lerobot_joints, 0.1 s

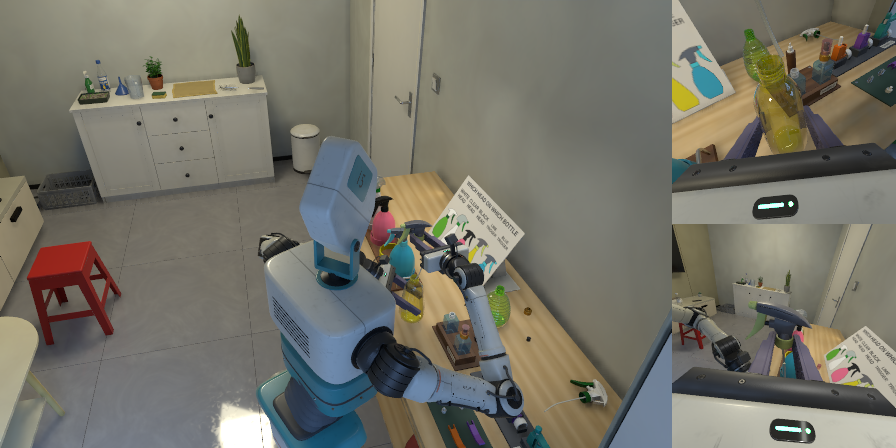R joints 54 26 -42 118 -104 50 -5, 443 102 362, 24 95 -19, 97 -24 0, 31. L joints 22 57 -46 128 -135 39 11, 454 90 92, 55 -63 -55, -76 -65 0, 69. Torso joints 380. Base. Camera -428 -734 1239, 46 68 -57, 82 -57 -2
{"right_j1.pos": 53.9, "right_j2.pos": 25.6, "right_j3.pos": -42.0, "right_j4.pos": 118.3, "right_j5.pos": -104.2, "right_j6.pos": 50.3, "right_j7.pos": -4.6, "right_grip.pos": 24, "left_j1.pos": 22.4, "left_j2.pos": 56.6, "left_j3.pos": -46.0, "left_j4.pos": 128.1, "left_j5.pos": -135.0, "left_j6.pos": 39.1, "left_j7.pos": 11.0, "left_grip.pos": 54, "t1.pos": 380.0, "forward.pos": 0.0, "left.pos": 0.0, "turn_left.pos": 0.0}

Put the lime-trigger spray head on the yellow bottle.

{"right_j1.pos": 53.9, "right_j2.pos": 25.6, "right_j3.pos": -42.0, "right_j4.pos": 118.4, "right_j5.pos": -104.2, "right_j6.pos": 50.3, "right_j7.pos": -4.6, "right_grip.pos": 20, "left_j1.pos": 20.5, "left_j2.pos": 55.6, "left_j3.pos": -46.7, "left_j4.pos": 126.1, "left_j5.pos": -136.7, "left_j6.pos": 37.0, "left_j7.pos": 9.9, "left_grip.pos": 50, "t1.pos": 380.0, "forward.pos": 0.0, "left.pos": 0.0, "turn_left.pos": 0.0}
